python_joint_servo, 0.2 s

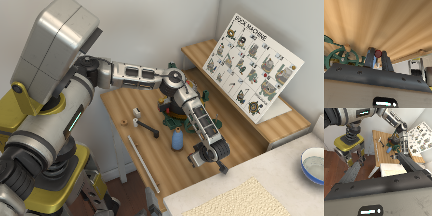R joints 108 69 -88 90 -20 99 -107, 356 -239 468, -34 81 -48, 66 57 49, 110. L joints 78 22 -109 64 91 -99 5, 439 232 73, -42 39 -82, -63 -78 -5, 21. Torso joints 478. Base. Camera 503 -518 1061, -18 70 -69, 97 25 0
right.servo_j([1.892, 1.204, -1.533, 1.576, -0.357, 1.732, -1.866])
right.gripper.move(0.110)
left.servo_j([1.369, 0.382, -1.909, 1.113, 1.590, -1.734, 0.095])
left.gripper.move(0.021)
torso.move(0.478)
base.move(0.000, 0.000, 0.000)

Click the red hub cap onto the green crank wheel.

left.servo_j([1.335, 0.298, -2.004, 0.881, 1.485, -1.818, -0.071])
left.gripper.move(0.000)
